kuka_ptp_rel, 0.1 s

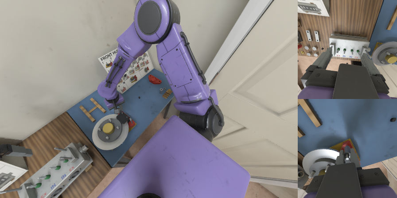R joints 137 8 24 113 -29 -41 69, 443 -131 95, 0 0 -100, -19 -98 0, 20. L joints 164 -7 -10 115 28 -60 0, 448 286 244, 0 0 -100, 0 -100 0, 94. Torso joints 756. Base. Head -46 56. Camera 100 -51 660, 39 -40 -83, -72 -70 0

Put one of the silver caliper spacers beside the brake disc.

R: PTP_REL {A1 -0.17, A2 -0.19, A3 -0.09, A4 -0.05, A5 -0.05, A6 0.26, A7 -0.04}
R: GRIP(0.0)
L: PTP_REL {A1 0.09, A2 0.02, A3 -0.03, A4 0.00, A5 0.00, A6 -0.10, A7 0.01}
